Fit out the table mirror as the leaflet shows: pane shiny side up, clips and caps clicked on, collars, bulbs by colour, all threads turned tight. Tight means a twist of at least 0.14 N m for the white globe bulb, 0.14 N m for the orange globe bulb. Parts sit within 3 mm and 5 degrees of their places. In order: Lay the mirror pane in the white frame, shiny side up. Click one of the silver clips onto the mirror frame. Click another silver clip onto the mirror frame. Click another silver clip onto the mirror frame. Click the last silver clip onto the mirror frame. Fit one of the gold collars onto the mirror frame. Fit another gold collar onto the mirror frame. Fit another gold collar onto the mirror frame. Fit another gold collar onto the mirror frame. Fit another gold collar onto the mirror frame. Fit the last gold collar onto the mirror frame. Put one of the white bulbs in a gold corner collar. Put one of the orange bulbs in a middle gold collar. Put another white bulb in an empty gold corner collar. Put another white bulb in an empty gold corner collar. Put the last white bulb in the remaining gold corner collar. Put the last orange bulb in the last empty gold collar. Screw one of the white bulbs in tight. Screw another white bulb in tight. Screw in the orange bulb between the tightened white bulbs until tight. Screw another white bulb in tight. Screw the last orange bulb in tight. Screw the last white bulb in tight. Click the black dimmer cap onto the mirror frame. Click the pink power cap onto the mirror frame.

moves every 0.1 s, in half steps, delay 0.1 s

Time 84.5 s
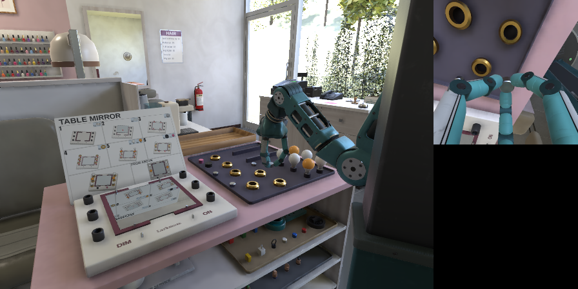C517 R540578442500600500538500407016t500486652i515508652m485509652e580557381

B434498533
B430498533
B428498533
B428498536
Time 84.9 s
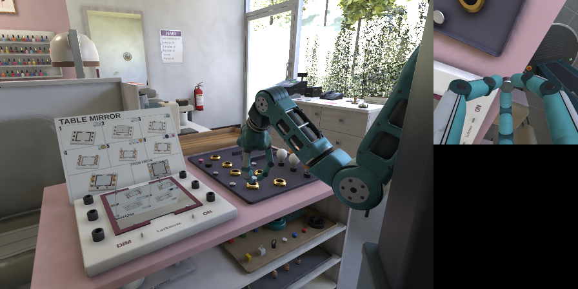C517 R523579416500600500545500411016t500486652i515508652m485509652e570557361

B429498536
B432498533
B436498531
B443498528
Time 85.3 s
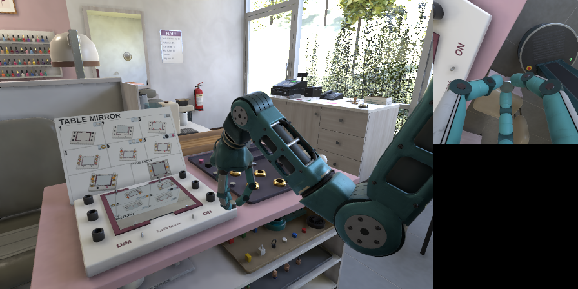C517 R506578381500600500554500416016t500486652i515508652m485509652e558557332

B451499524
Rt500511495i483491490m517491491 B460499519
B469499515
R503500506 B479499510
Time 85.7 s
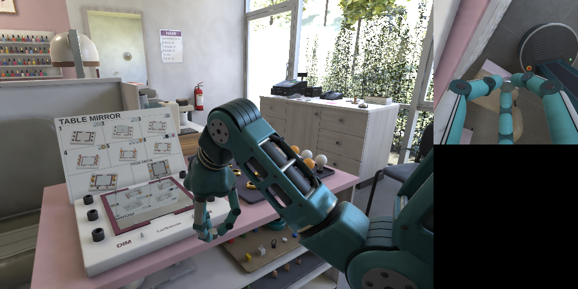C517 R495578355500600500559500420016t500486652i515508652m485509652e551557310

B490500504
B501500505
Ri483491490m517492490 B511500515
R501502506i483491490m517492490 B520500529
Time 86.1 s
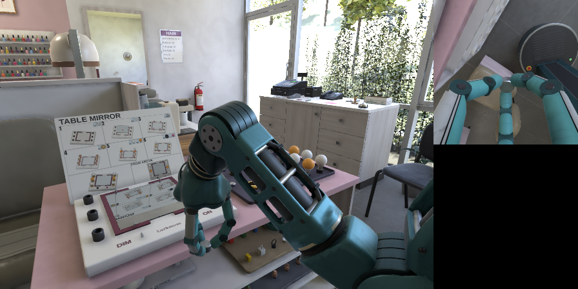C517 R493578349500600500561500421016t500486652i514508652m485509652e549557305

R499502504i483491490m517492490 B528501543
Ri483491490m517492491 B536501555
B543502565
B548503572
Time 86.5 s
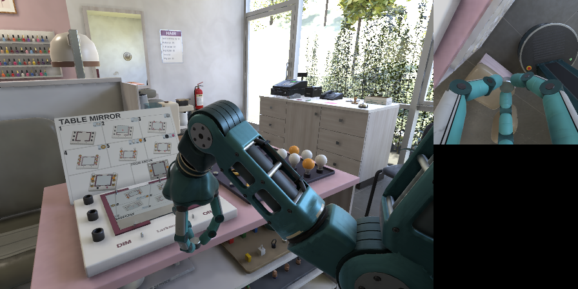C517 R485578352500600500571500429016t500486652i514508652m485509652e546557317

B552504579
R498500500 B555504581
B556504582
B555504581
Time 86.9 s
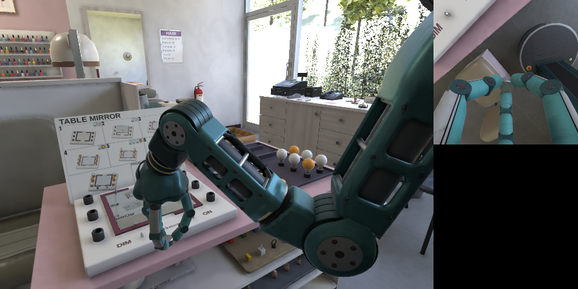C517 R470578353500600500584500446016t500486652i514508652m485509652e537557333

B552504579
Ri483491490m517492491 B549504572
R501500498i483491490m517492491 B544503564
Ri483491490m517492491 B538503554
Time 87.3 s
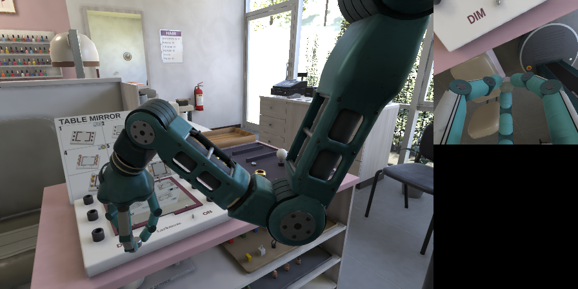C517 R456578351500600500594500466016t500486652i514508652m485509652e526557345

Ri483491490m517492491 B530502544
R501500498i483491490m517492491 B522501531
Ri483491490m517492491 B513501517
R503498499i483491490m517492491
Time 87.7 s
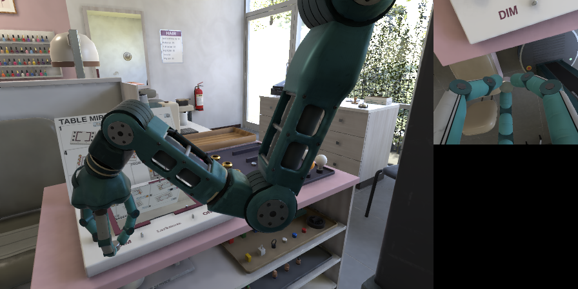C517 R448579349500600500597500477016t500486652i514508652m485509652e521557350

Ri483491490m517492491
Ri483491490m517492491
Ri483491490m517492491
Ri483491490m517492491
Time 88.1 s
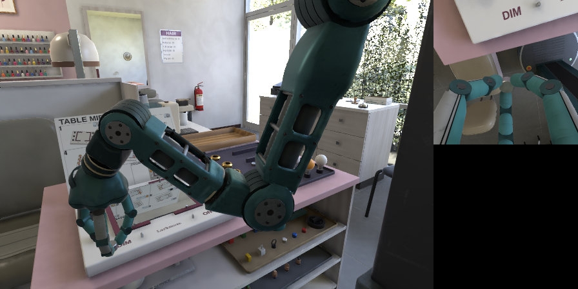C517 R448578349500600500597500478016t500486652i514508652m485509652e520557351

Ri483491490m517492491
Ri483491490m517492491
Ri483491490m517492491
Ri483491490m517492491
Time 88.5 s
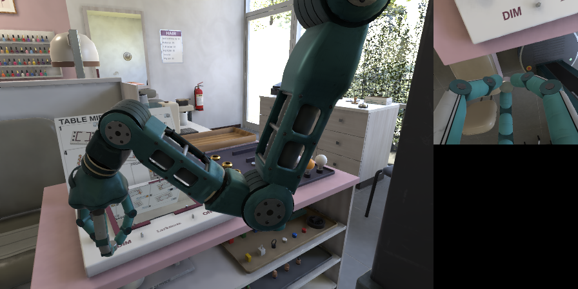C517 R448578349500600500597500478016t500486652i514508652m485509652e520557350

Ri483491490m517492491
R499500502i483491490m517492491 B500500500
R498500520500506500500i483491490m517492491
R496500542500514500500i483491490m517492491
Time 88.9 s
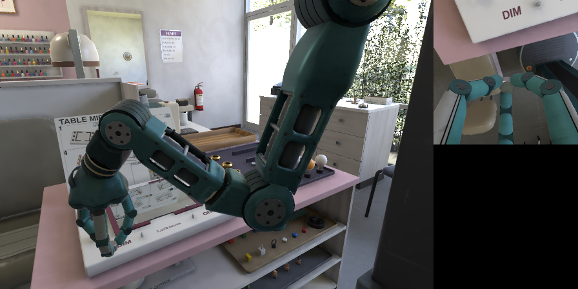C517 R448578349500600500598500478016t500486652i514508652m485509652e520557350

R495500567500522500500i483491490m517492491
R494500585500526500500i483491490m517492491
R492500595500530500500i483491490m517492491
R490500599500530500500i482491490m517492491
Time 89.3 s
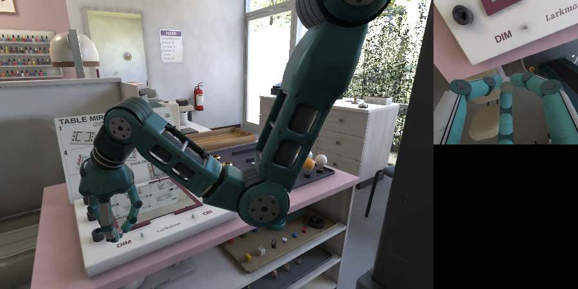C517 R447578364500600500593500462016t500486652i514508652m485509652e518556355

R490500596502530501500i482491490m517492491
R492500593502530501500i483491490m517492491
R495500576502524501500i483491490m517492491
R495500555502518501500i482491490m517492491
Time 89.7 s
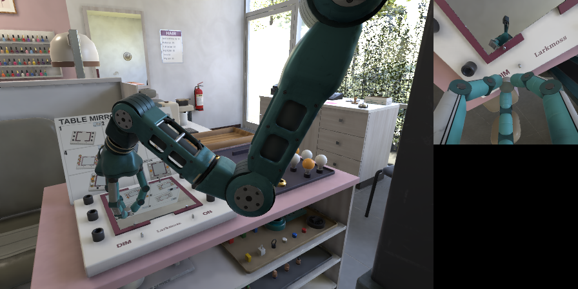C517 R445579383500600499582500443016t500486652i514508652m485509652e514555361

R497500528i482491490m517492491
R500500512i482491490m517492491
Ri482491490m517492491
Ri482491490m517492491
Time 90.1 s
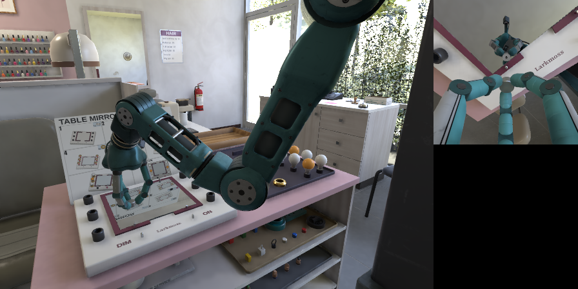C517 R444579389500600500579500439016t500486652i514508652m485509652e513554362

Ri482491490m517492491
R498512499i482491490m517492491
R498528499i482491489m517492491
R500540500i482491489m517492491
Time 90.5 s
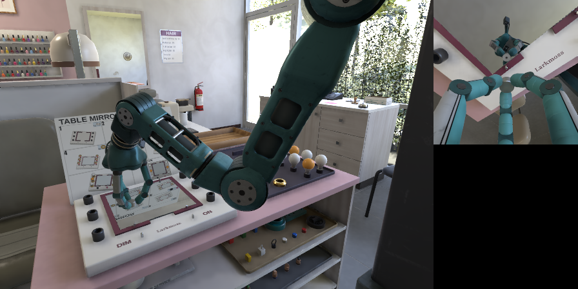C517 R444580389500600500579501439016t500486652i514508652m485509652e514555362

R500540500i482491490m517492491
R500536500500502500500i483491490m517492491
R500532500i483491490m517492491
R500528500500500500500t500512494i483491490m517492491
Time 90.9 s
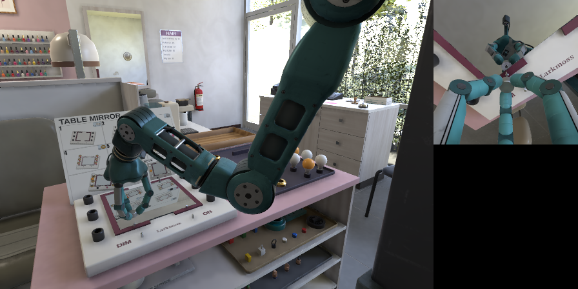C517 R444587389500600500579500439016t500486652i514508652m485509652e516556361

R500524500i483491490m517492491
R500518500i483491490m517492491
R500514500i483491490m517492491
R500510500i483491490m517492491
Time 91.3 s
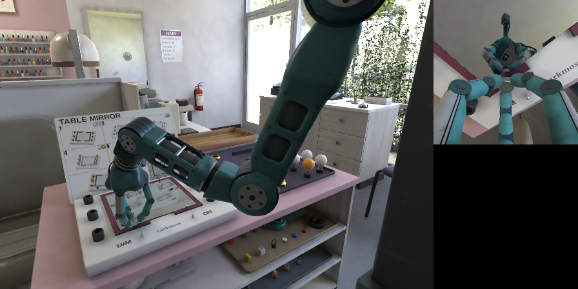C517 R444592389500600500579500439016t500486652i514508652m485509652e518556361

Ri483491490m517492491
Ri483491490m517492491
Ri483491490m517492491
Ri482491490m517492491
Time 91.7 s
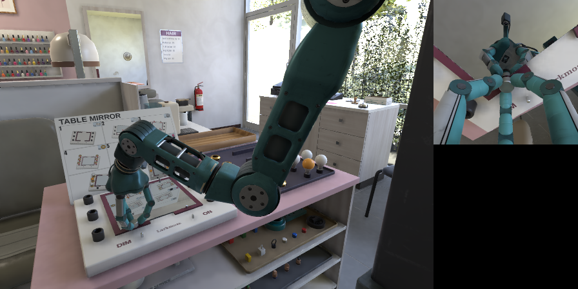C517 R444594389500600500579500439016t500486652i514508652m485509652e519556361

R500504500i482491490m517492491
R500510500i482491490m517492491
R500512500i482491490m517492491
R500516500i482491490m517492491
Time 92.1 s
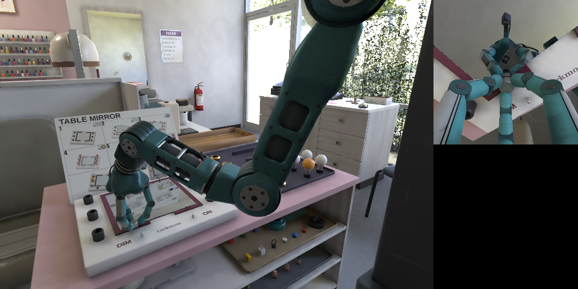C517 R444594389499600500579501439016t500486652i514508652m485509652e519556360

R500518500i482491490m517492491
R500518500i483491491m516492492
Ri483491491m516492492
Ri483492491m516492492
R500514500
R500506500
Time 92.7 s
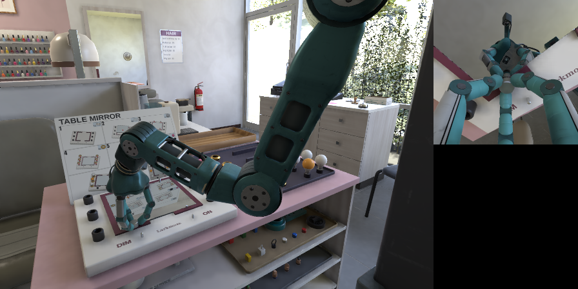C517 R444594389499600500579501439016t500486652i514508652m485509652e519556361

R500500500
R500494500
R501494498
Rm517490491
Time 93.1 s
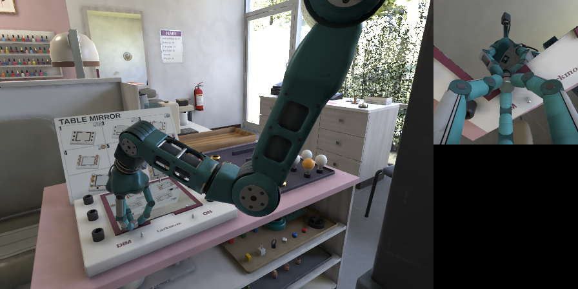C517 R444594389500600500579500439016t500486652i514508652m484509652e519556361

hold
R500498500
hold
R501500498
R502502497
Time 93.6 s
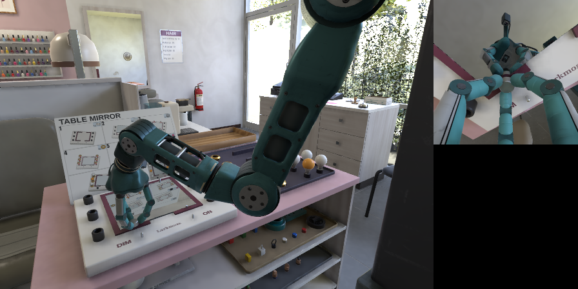C517 R444593389500600500579500439016t500486652i514508652m485509652e519556361

hold
hold
Rt500507497i490494495m510494495
Rt500501499i498499499m502499499
Rt500499500i501500500m499500500
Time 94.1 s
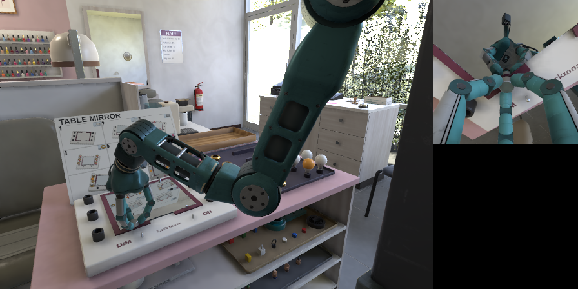C517 R444593389500600500579500439017t500485652i515509652m484509652e519556360

Rt500499500i501501500m499501500
Rt500499500i501501500m498501500
Rt500498500i502501500m498501500
Rt500493500i505503500m495503500
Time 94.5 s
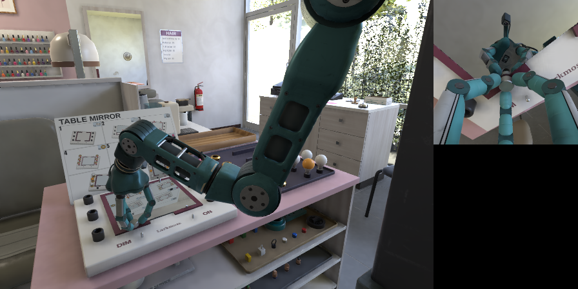C517 R444593388500600500579500439021t500483653i517510653m483510653e519556360

Rt500492500m497502500
Rt500494500i503502500
Rt500498500
hold
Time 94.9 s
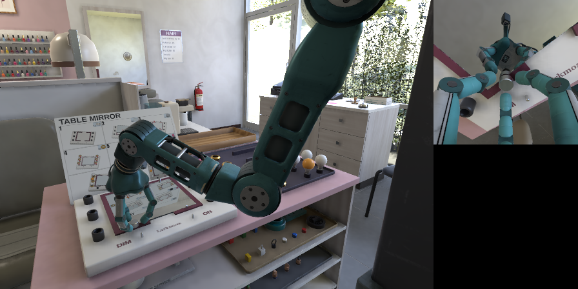C517 R445593388500600500579500439032t500475653i521512653m479512653e519556360

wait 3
R500498500
R500494500
R500488500
R500482500
R500482500
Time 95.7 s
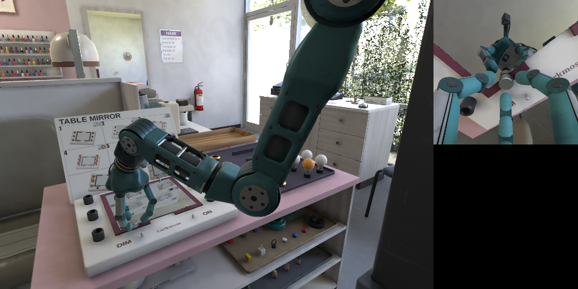C517 R445592388500600500579500439032t500475653i521512653m479512653e518556360

R500488500
hold
hold
hold
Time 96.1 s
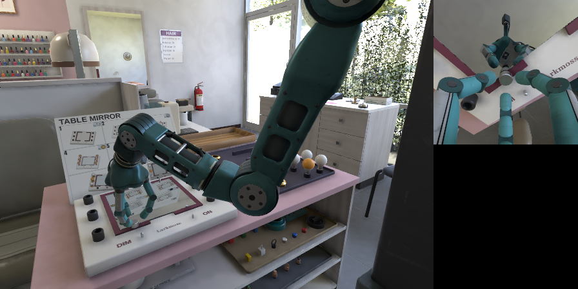C517 R445590388500600500579500439032t500475653i521512653m479512653e518556361

Rt500505500i496498500m504498500
hold
Rt500505500i495497500m505497500
Rt500505500i495497500m505497500
Rt500505500i495497500m505497500
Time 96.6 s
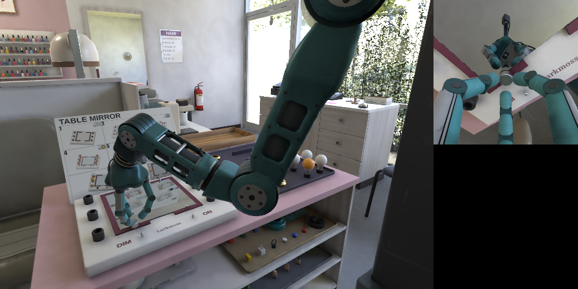C517 R445590388500600500579500439022t500481653i517510653m483510653e518556361

Rt500505500i495497500m505497500
Rt500505500i495497500m505497500
Rt500505500i495497500m505497500
Rt500505500i495497500m505497500
